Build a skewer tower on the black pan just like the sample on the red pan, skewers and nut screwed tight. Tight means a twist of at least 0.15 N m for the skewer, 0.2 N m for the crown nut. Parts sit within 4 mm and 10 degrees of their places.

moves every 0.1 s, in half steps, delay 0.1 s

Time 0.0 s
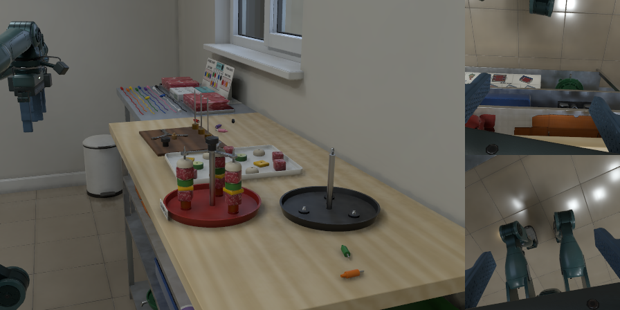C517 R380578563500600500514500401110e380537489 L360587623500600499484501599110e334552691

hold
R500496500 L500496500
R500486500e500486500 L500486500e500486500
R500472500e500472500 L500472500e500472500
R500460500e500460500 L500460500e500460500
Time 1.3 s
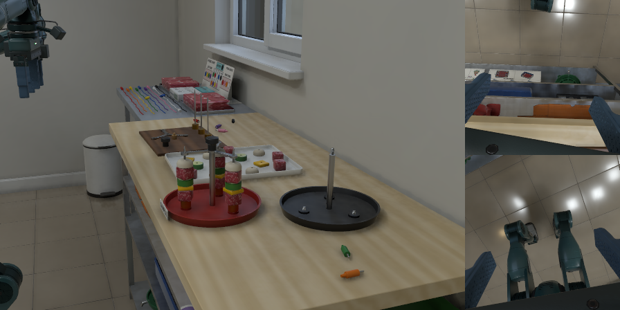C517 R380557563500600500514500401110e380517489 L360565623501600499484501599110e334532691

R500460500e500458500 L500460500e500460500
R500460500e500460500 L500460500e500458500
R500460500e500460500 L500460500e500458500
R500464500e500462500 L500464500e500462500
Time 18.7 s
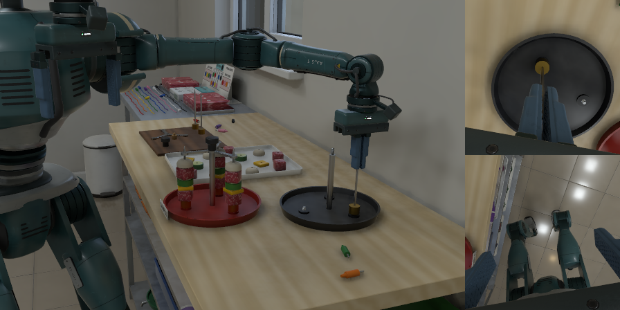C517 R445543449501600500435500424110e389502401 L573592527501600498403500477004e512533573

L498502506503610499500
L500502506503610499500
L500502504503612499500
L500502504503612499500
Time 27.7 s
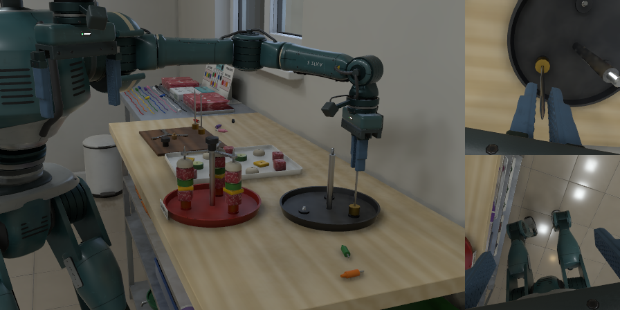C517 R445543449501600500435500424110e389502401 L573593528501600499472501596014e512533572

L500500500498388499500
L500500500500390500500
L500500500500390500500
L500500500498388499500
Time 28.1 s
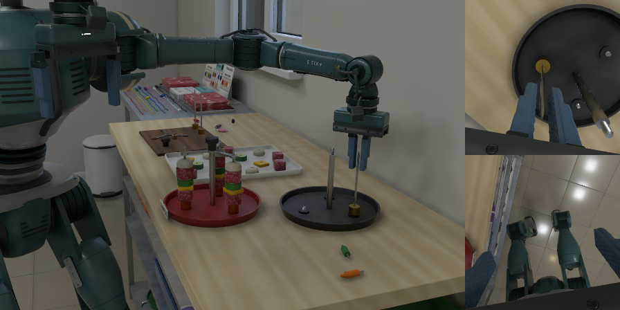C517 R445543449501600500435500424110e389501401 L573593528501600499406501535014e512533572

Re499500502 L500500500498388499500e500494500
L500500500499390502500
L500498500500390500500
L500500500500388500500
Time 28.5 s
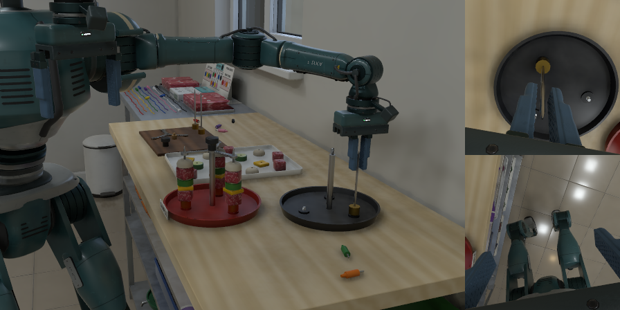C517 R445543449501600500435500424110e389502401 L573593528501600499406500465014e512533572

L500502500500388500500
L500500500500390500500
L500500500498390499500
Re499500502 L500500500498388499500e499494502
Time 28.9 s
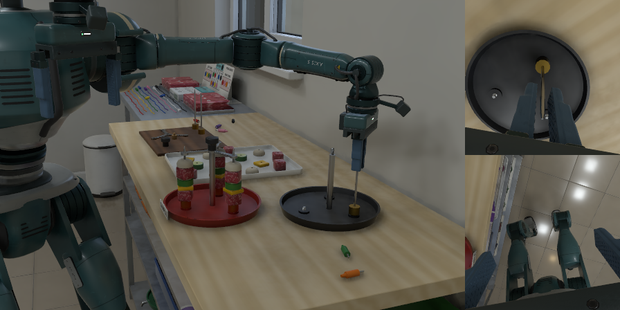C517 R445543449501600500435500424110e389501401 L573593528501600499462500407014e512533572

L500500500500388500500
L500498500500390500500
L500500500500390500500
L500502500499388502500
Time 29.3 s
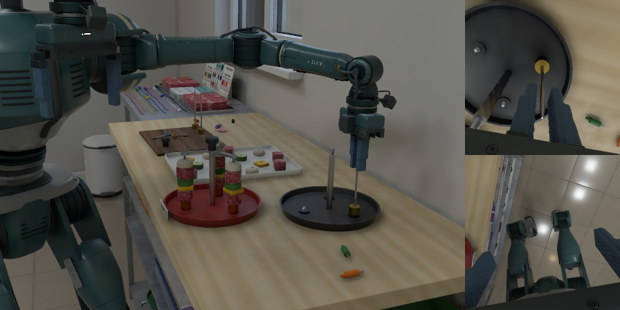C517 R445543449501600500435500424110e388502401 L573593528501600499542499409014e512532573

L500500500499388502500
L500500500500388500500
L499500502500388500500
L499500502500390500500e500494500
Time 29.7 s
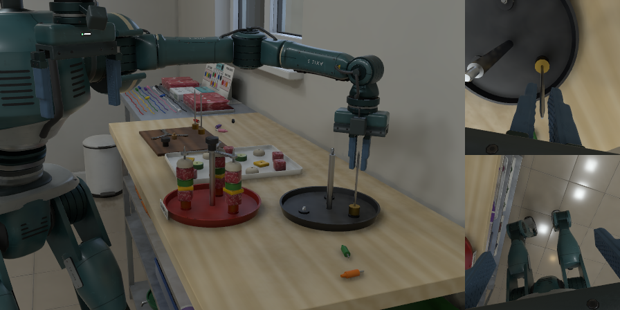C517 R445543449501600500435500424110e388501401 L573593528501600499595499470014e512532572

Re503504499 L500500500500390500500
L501500498500396500500
L500502500500434500500
hold
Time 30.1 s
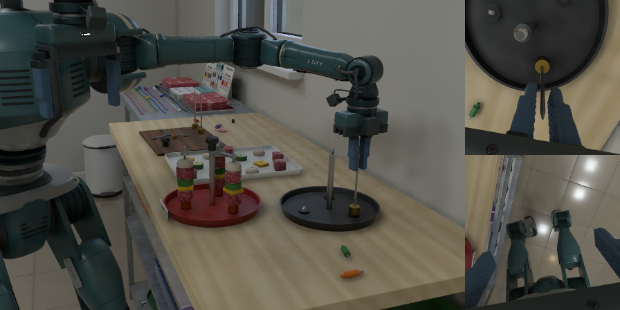C517 R445543449501600500435500424110e389502401 L573593528501600499588500548014e512532572

hold
L500500500500500500486
hold
hold
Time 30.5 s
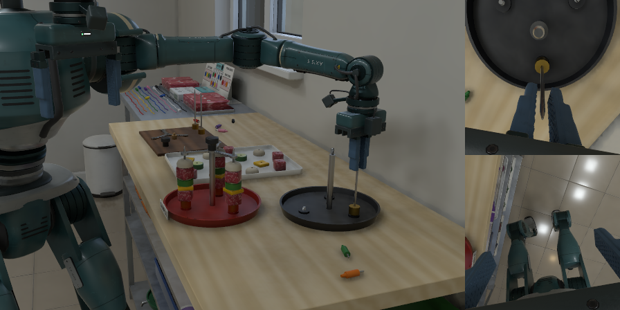C517 R445543449501600500435500424110e389502401 L573593528501600499582500557012e512532572

hold
L500500500500508500500
L500500500500546500500
L500500500500586500500
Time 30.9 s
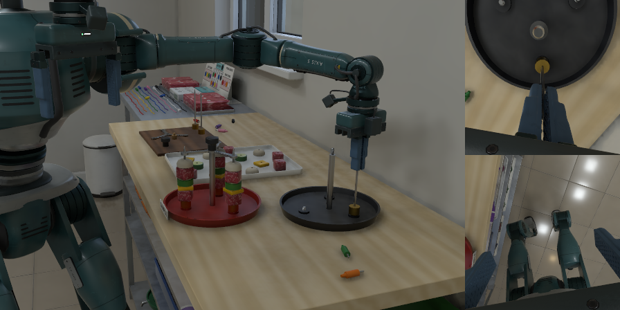C517 R445543449501600500435500424110e389502401 L573593528501600499584500555004e512532572

Re500500500 L500500500500606500500e499494502
L500500500500610500500
L500500500501612498500
L500500500501612498500
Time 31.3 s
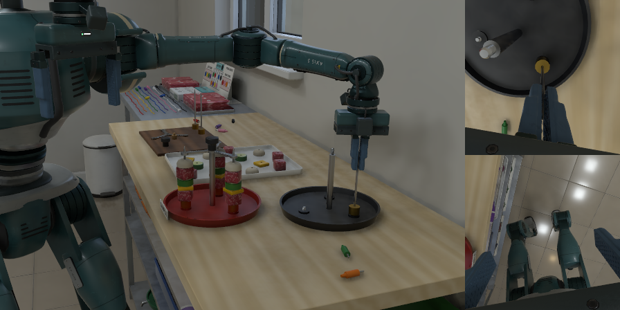C517 R445543449501600500435500424110e389502401 L573593528501600499597499477004e512532572

L500500500500612500500
L500500500500612500500
L500500500501610498500
L500500500501610498500
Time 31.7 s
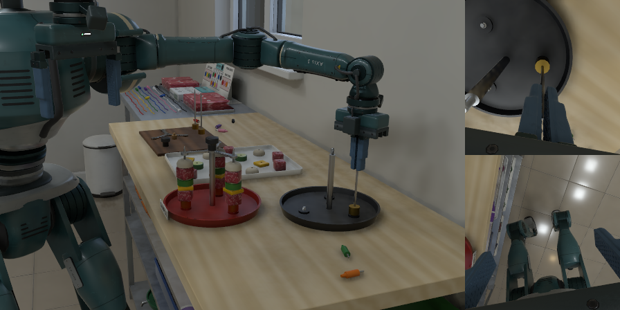C517 R445543449501600500435500424110e389502401 L573593528500600499557499418004e512532572

L500500500500612500500
L500500500500612500500
L500500500500610500500
L500500500500610500500e501496503
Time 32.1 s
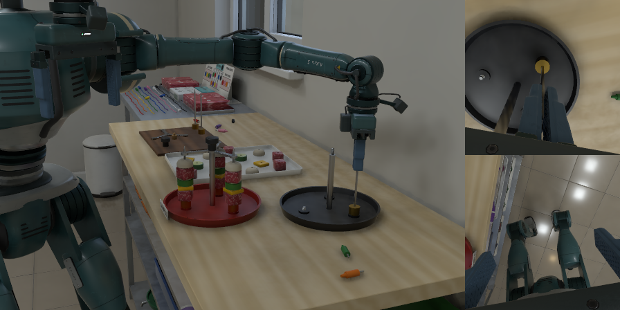C517 R445543449501600500435500424110e389502401 L573593528501600499479499402004e512533572

L500500500500612500500
L500500500500612500500
L500500500501612498500
L500500500501612498500
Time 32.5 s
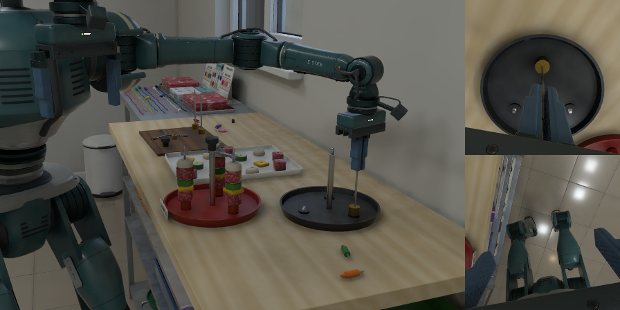C517 R445543449501600500435500424110e389502401 L573593528501600499414500449004e512533572

L500500500500610500500
L500500500500610500500
L500500500501612498500
L500500500501612498500
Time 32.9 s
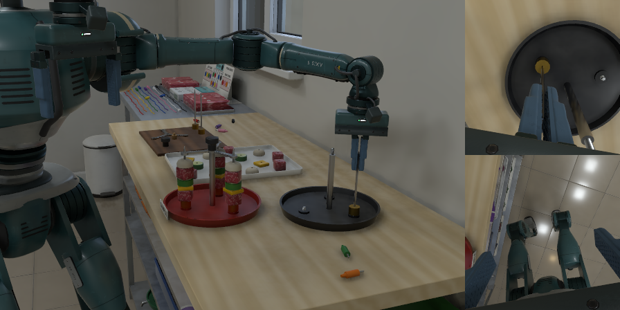C517 R445543449501600500435500424110e389502401 L573593528501600499404501528004e512533572

Re499500502 L500500500501610498500e500494500
L500500500501610498500
L500500500501612498500
L500500500500612500500
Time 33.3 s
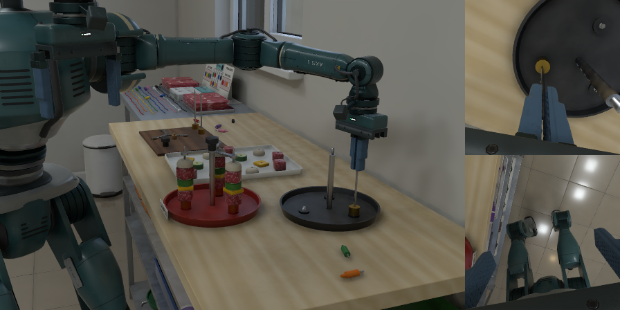C517 R445543449501600500435500424110e389502401 L573593528501600499455501589004e512533572

L500500500500610500500
L500500500501604498510
L500500500501566498500
L500500500500524500500
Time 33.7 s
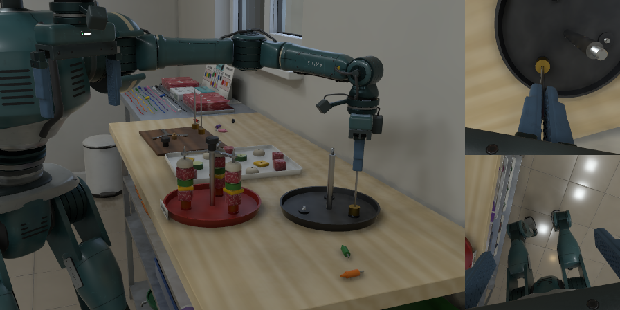C517 R445543449501600500435500424110e389502401 L573593528501600499533501594008e512534573

hold
hold
hold
L500500500500454500500
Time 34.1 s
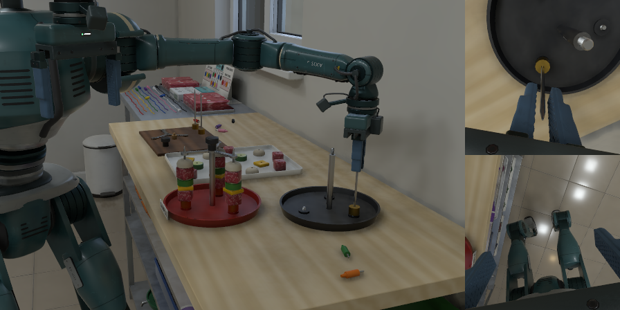C517 R445543449501600500435500424110e389502401 L573593528501600499543501590014e512534573

L500500500500408500500
L500500500500390500500
L500500500500390500500e500494500
L500500500498390499500
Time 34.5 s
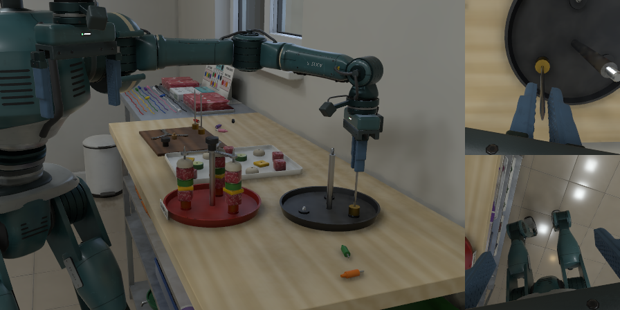C517 R445543449501600500435500424110e389502401 L573593528501600499481501598014e512534573

L500498500498388499500
L499500502500388500500
L500500500500390500500
L501500498500390500500
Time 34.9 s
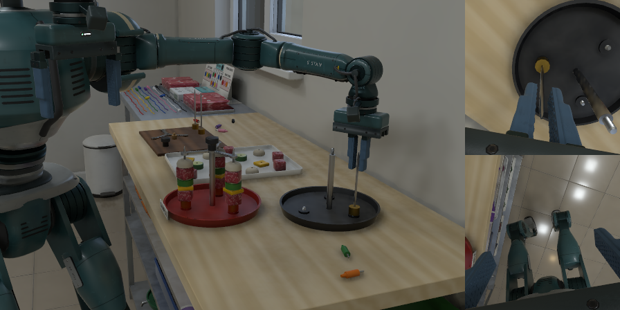C517 R445543449501600500435500424110e389501401 L573593528501600499415501553014e512533573

L500500500498390499500
Re499500502 L500500500498388499500e500494500
L500500500499388502500
L500500500499390502500
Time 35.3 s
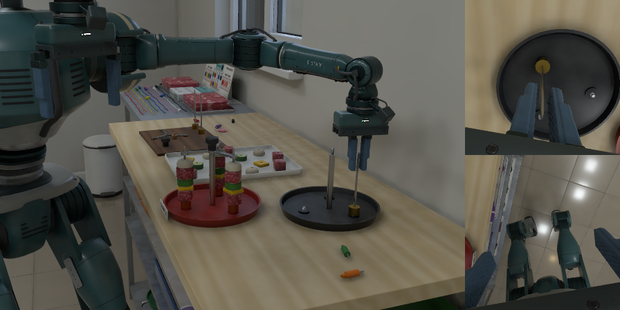C517 R445543449501600500435500424110e388501401 L573593528501600499404501474014e512533573

L500500500500390500500
L500500500500388500500
L500500500500388500500
L500500500500390500500
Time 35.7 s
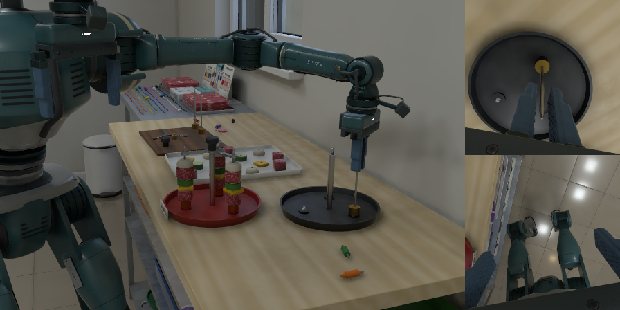C517 R445543449501600500435500424110e388501401 L573593528500600499454499411014e512533572

Re498500499 L500500500500390500500e499494502
L500500500500388500500
L500500500500388500500
L500500500500390500500
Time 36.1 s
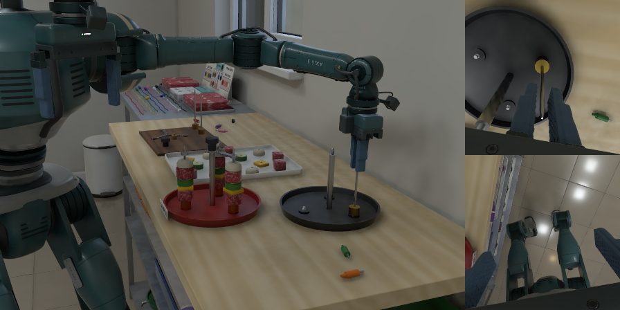C517 R445543449501600500435500424110e388501401 L573593528501600499533499406014e512532572

L499500502500390500500
L499500502500390500500
L500500500500388500500
L500500500500388500500e499492497
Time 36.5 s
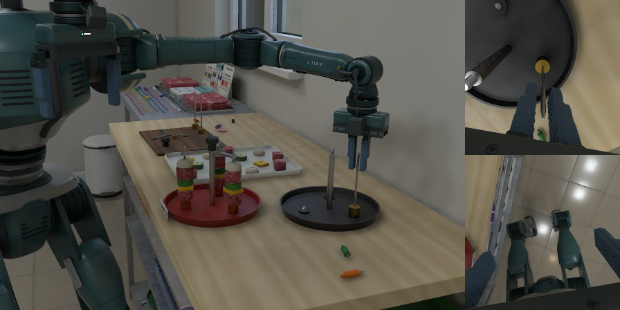C517 R445543449501600500435500424110e388501401 L573593528501600499595499470014e512533572

L500500500500390500500
L500500500498390499500
L500502500498396499500
L500500500500434500500
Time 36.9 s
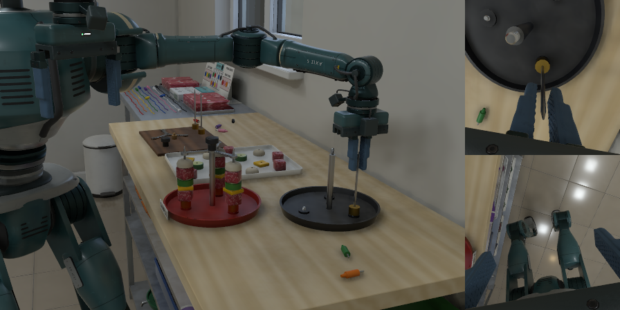C517 R445543449501600500435500424110e388501401 L573593528501600499592499539014e512532572

L501500498500476500500
hold
L500500500500500500486
hold
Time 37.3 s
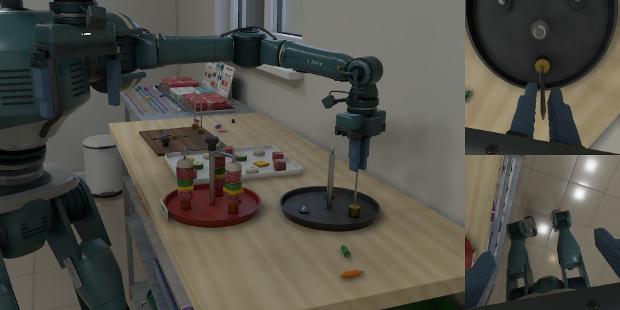C517 R445543449501600500435500424110e388501401 L573593528501600499582499557014e512532572

hold
hold
L500500500500508500500
L500500500500542500500
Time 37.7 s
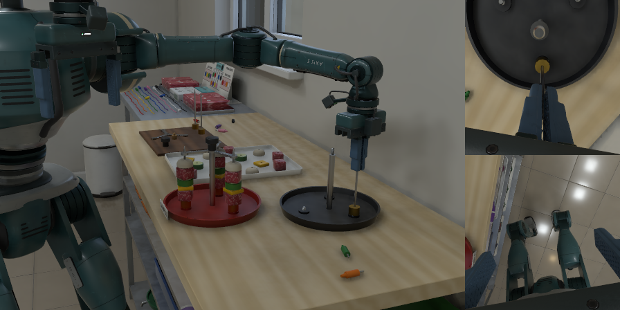C517 R445543449501600500435500424110e388501401 L573593528501600499583500556004e512532572

L500500500500578500500
L500500500500594500500
L500500500501598498500
L500500500501600498500
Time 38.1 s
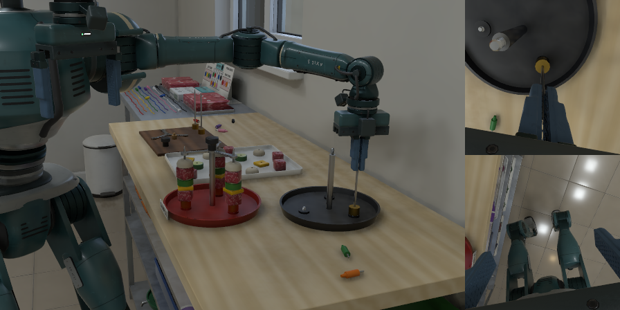C517 R445543449501600500435500424110e388501401 L573593528501600499600500504004e512532572

L500500500501600498500
L500500500501600498500
L500500500501598498500
Re500502500 L500500500501598498500e500494500
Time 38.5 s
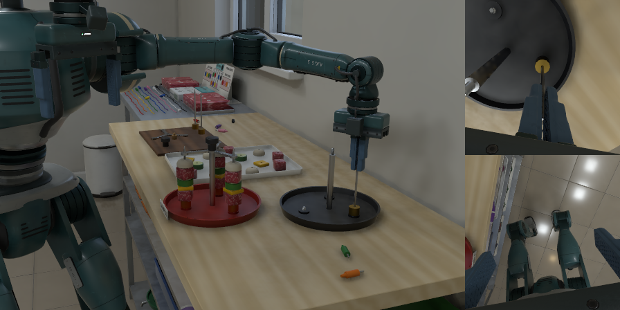C517 R445543449501600500435500424110e388501401 L573593528500600499576499435004e512533572

L500500500501600498500
L500500500501600498500
L500500500501600498500
L500500500500600500500
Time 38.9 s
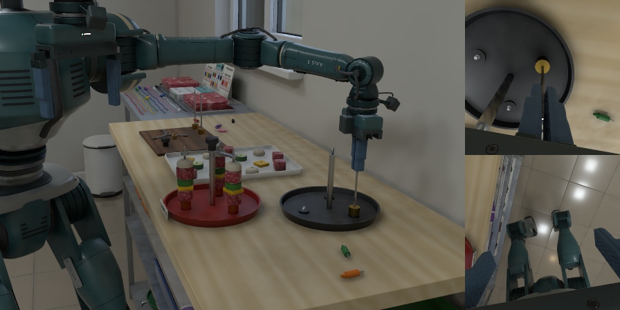C517 R445543449501600500435500424110e388501401 L573593528501600499513499401004e512532572

L500500500500598500500
L500500500500598500500
L500500500500594500510
L500500500500560500500
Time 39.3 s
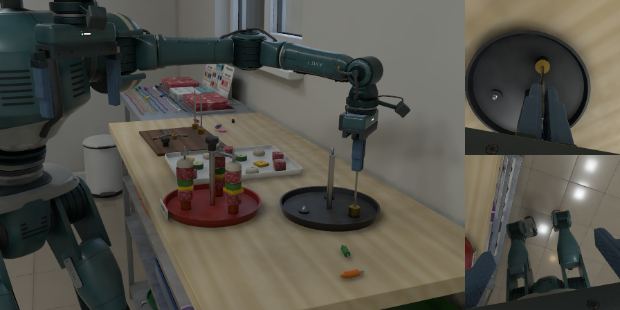C517 R445543449501600500435500424110e388501401 L573593528501600499444499417004e512533573

hold
hold
hold
hold
L500500500500460500516
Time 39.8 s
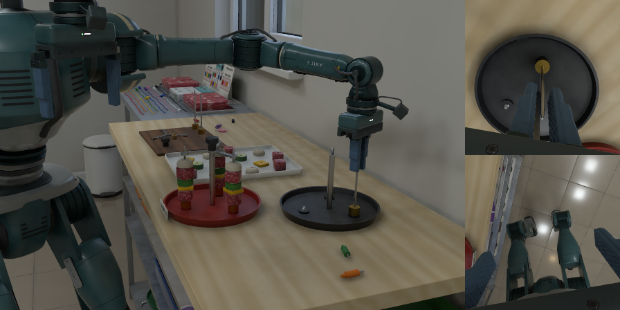C517 R445543449501600500435500424110e388501401 L573593528501600499430500428014e512533573

L500500500500420500500
Re500500500 L500500500500404500500e501494498
L500500500500402500500
L500500500500402500500
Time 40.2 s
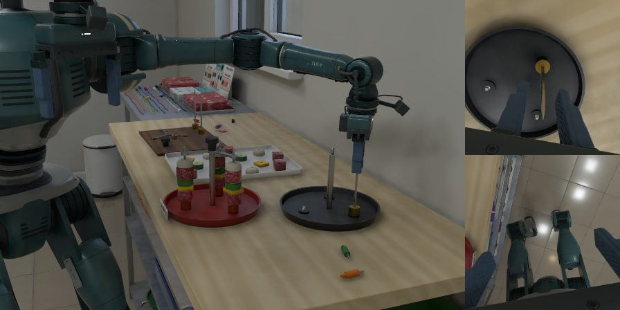C517 R445543449501600500435500424110e388501401 L573593528501600499488499401030e512532572

L500502500500408500514
L501504498501438498500
L499506497502468494500
L496512494507476488500
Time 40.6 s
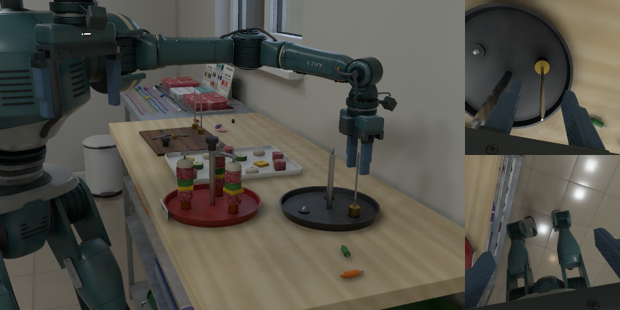C517 R445543449501600500435500424110e388501401 L573594528502600500533499406044e512533572

L495518492511468483500
L495524492514458480500
L495528490518452477500
L495532492521448474500
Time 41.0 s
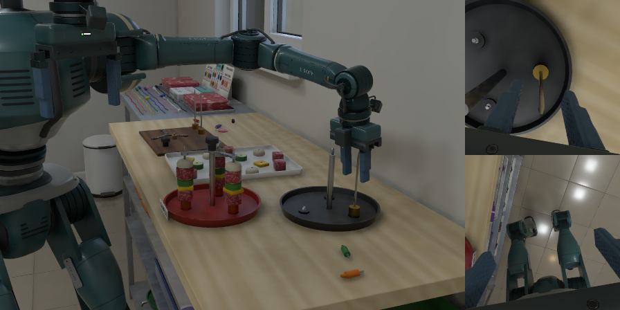C517 R445543449501600500435500424110e388501401 L572598526513599511557501418044e512533573

L498534493523446474500e510504452
L503538497526446478500
L506538500528450478500
L506540507529462481500
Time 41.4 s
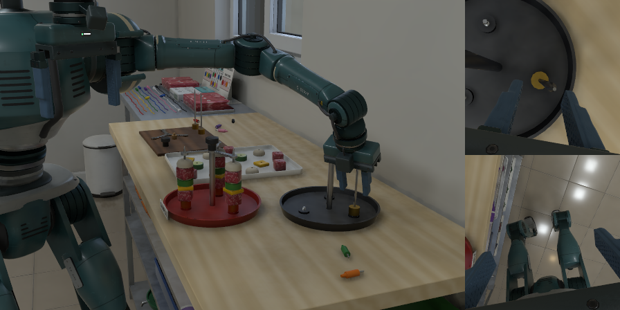C517 R445543449501600500435500424110e388501401 L572606525521591535584501446044e514535563

L506540511529474481500
L507540516530486484500
L507536516528494487500
L506528513523498490500
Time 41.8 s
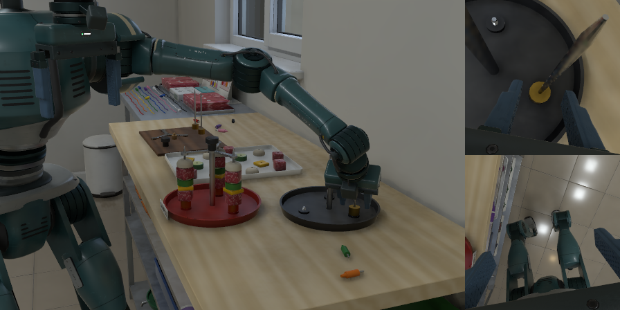C517 R445543449501600500435500424110e388501402 L574615528524578557592499462044e513542548

L505520510516500493500
L502510505508500497500
hold
hold
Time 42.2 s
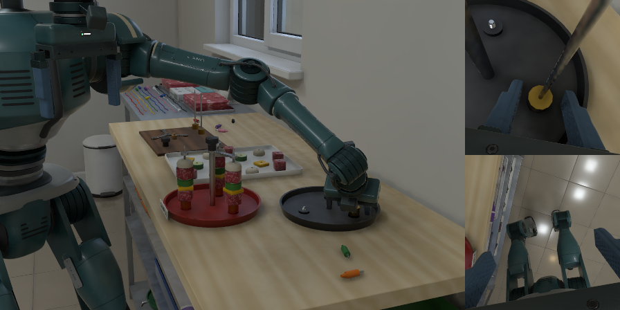C517 R445543449501600500435500424110e388501402 L574618529527571565593499462044e512547542

hold
L499498502500500500490
L499498504500500500460
L499498504500500500460
L499500502500500500467
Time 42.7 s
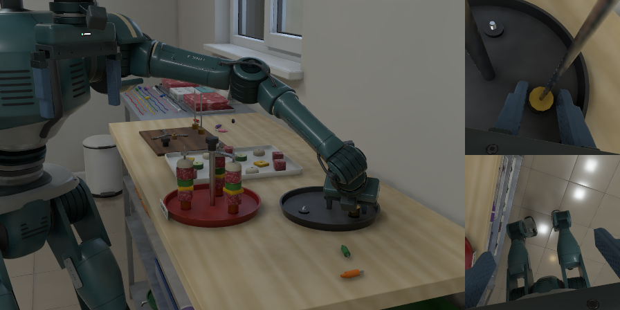C517 R445543449501600500435500424110e388501401 L574618530527571565593499462028e512547542

hold
hold
hold
L501500498500508500500
L503500499500516500500
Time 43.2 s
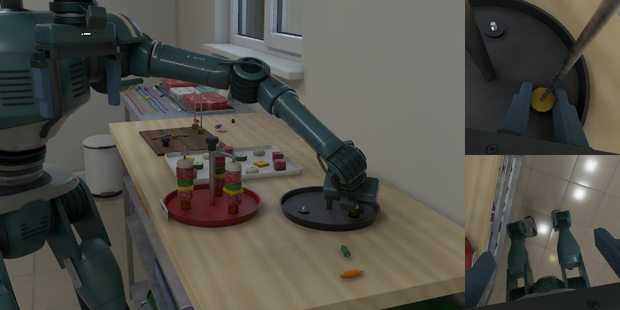C517 R445543449501600500435500424110e388501401 L574618530527571565593499462024e512546543

L503500499500524500500
L503500499500530500500
L503500499500534500500
L503500499500534500500
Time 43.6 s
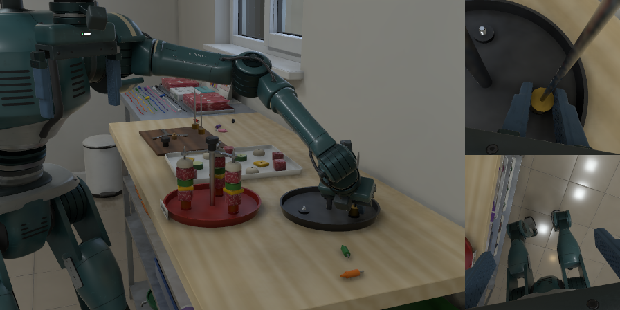C517 R445543449501600500435500424110e388501401 L574618530537571560585499448024e513543549

L501500498500534500500
L501500498500534500500
L501500498500534500500
L501500498500534500500
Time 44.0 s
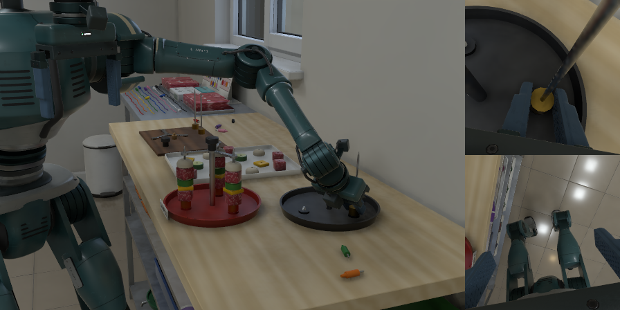C517 R445543449501600500435500424110e388502401 L575618529551571549570499429024e514540557

L500502500500528500500e497482529
Re503504499 L500502500499520502500
L498502499499512502500
hold
